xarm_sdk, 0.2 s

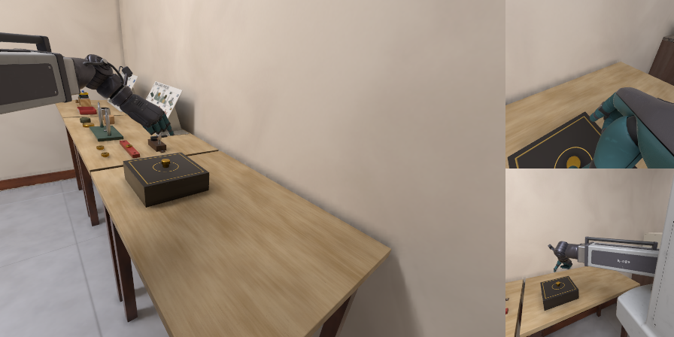R 498 425 218, 35 44 -83, 71 -70 -6, 43, tips 15 5 122, 15 90 122, 6 36 87, -9 31 78, -19 32 70. Base. Camera 376 -388 448, 48 78 -40, 87 -48 11
arm.set_servo_cartesian([498.0, 425.0, 218.4, -175.6, -34.1, 43.2])
arm.set_gripper_position(393)
arm.move_thumb(14.9, 4.8, 122.2)
arm.move_index(14.9, 89.5, 122.1)
arm.move_middle(6.3, 36.1, 87.1)
arm.move_ring(-9.0, 31.1, 77.9)
arm.move_little(-18.5, 32.0, 70.2)
base.move(0.0, 0.0, 0.0)

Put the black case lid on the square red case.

finish()
